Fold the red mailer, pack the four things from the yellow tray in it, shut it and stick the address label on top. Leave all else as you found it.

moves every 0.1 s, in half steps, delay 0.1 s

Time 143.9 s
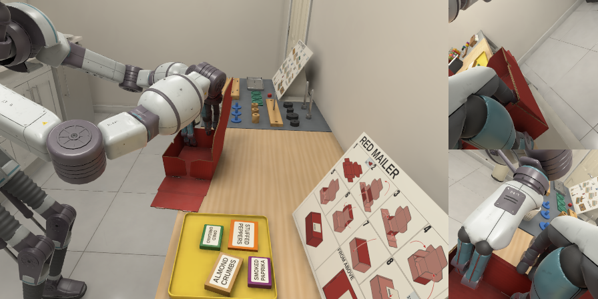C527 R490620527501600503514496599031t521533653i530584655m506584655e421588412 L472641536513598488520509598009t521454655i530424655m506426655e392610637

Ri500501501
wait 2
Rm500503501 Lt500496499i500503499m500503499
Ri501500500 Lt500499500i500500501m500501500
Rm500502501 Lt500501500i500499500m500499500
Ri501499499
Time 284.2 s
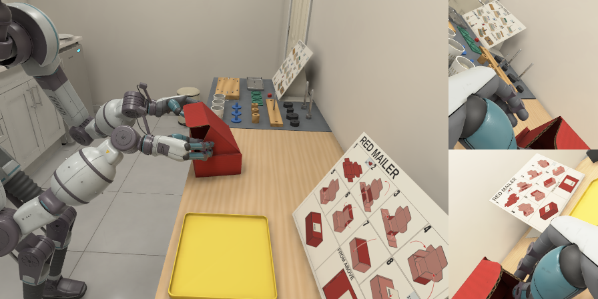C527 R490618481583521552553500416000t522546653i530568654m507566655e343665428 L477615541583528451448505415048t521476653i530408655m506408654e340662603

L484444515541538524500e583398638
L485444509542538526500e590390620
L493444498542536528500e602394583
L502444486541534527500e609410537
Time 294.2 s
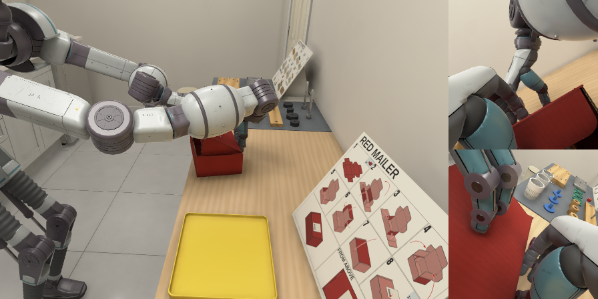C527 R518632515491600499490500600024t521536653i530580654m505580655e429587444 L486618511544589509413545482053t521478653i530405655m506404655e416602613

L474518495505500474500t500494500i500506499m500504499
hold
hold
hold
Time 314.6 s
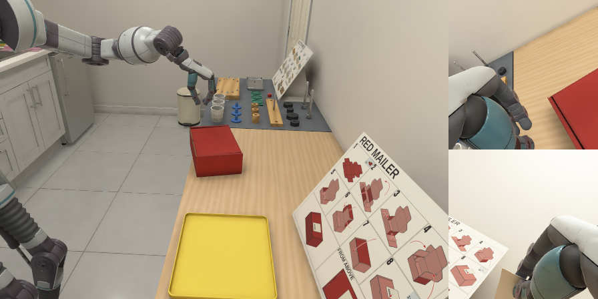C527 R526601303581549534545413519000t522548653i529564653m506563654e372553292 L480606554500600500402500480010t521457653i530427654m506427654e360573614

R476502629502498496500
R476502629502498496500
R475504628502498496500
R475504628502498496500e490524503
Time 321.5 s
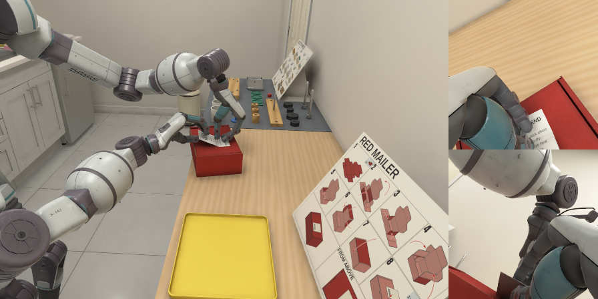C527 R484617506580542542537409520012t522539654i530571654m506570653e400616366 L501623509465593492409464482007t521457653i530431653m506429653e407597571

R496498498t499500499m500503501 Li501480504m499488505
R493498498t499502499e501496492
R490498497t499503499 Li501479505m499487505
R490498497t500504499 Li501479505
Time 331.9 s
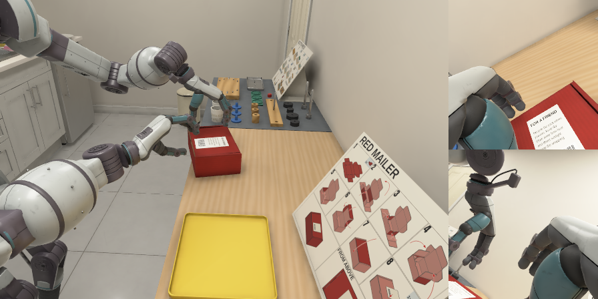C527 R476603465568550553540413531050t521523653i530593655m506593654e388591320 L489611516504600501402505482089t521497654i530387655m506388655e385594591

L445470593500504487500
L458476573500504490500
L471484550502504493500
L478490537501502494500
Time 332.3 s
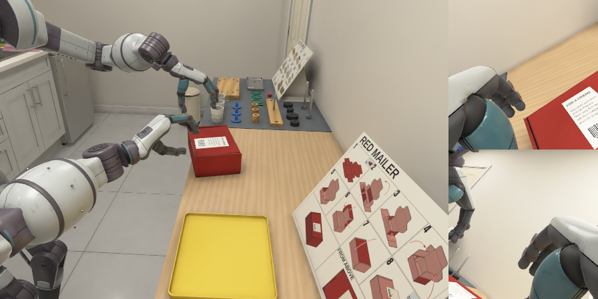C527 R475603466568550553539413531050t521523653i530593655m506593654e388591320 L478604536515599502402515485089t521497654i530387655m506388655e364576611

L481490537501500494500
L478490540501500494500e457410536
L478490534500502497500e463412531
R498500501 L483490528500502497500e466440521
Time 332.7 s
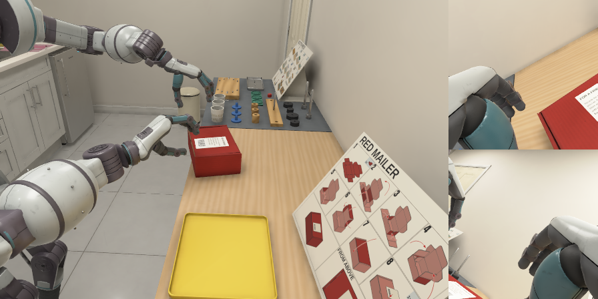C527 R476603465568550553540413531050t521523653i530593655m506593654e388591320 L474601544520598503403520486089t521497654i530387655m506388655e353560620

L487494523500502497500e465482510
L487494523500502497500e460518500
L487492525500500497500e454546495
L485494527502500496500
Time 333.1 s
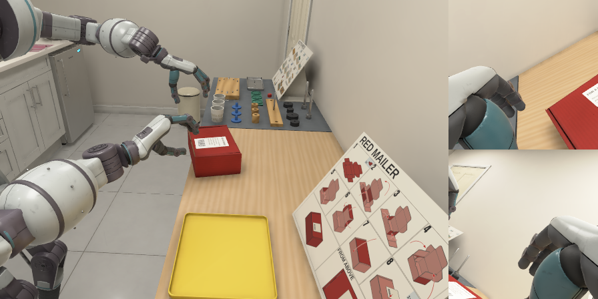C527 R475603465568550553539413531050t521523653i530593655m506593654e388591320 L470599549522598502403522488089t521497654i530387655m506388655e345555622

L485492527502500496500
L485494524500502497500
L489494521500502497500
L493496513
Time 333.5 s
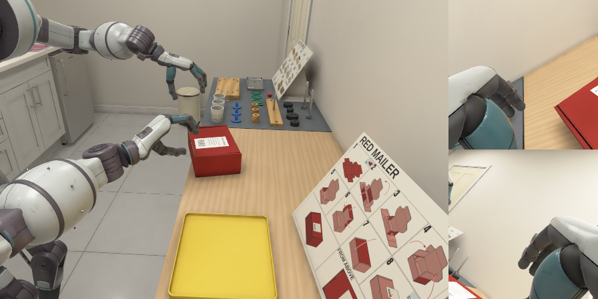C527 R475603465568550553539413531050t521523653i530593655m506593654e388591320 L467598555525597502404525489089t521497654i530387655m506388655e336565620

hold
L501502502
hold
hold
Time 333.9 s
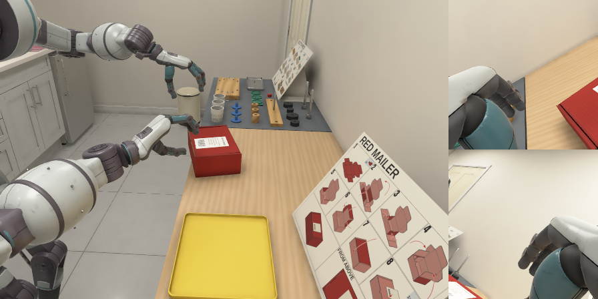C527 R475603465568550553540413531050t521523653i530593655m506593654e388591320 L466597557526597502404526490089t521497654i530387655m506388655e333567619

hold
hold
hold
hold
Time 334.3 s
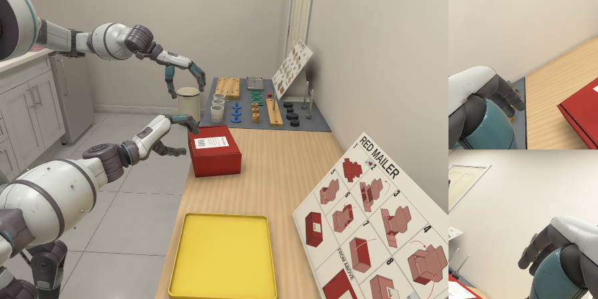C527 R475603465568550553540413531050t521523653i530593655m506593654e388591320 L466597557526597503404526490089t521497654i530387655m506388655e333567619

hold
hold
hold
hold
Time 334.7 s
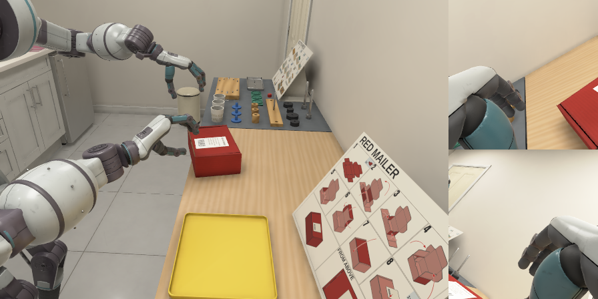C527 R475603465568550553540413531050t521523653i530593655m506593654e388591320 L467597557526597503404526490089t521497654i530387655m506388655e333567619

done
